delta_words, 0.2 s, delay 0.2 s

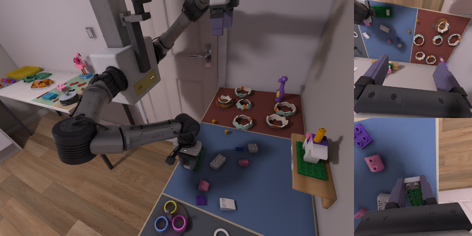R -37 553 407, -8 98 -16, -90 0 43, 30. L 136 134 638, 0 100 0, 48 0 88, 94. Base. Camera 601, -9 62 78, 99 15 0

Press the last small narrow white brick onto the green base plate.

R right 23 down 8 away 57 ccw 5 close 30 B500500500
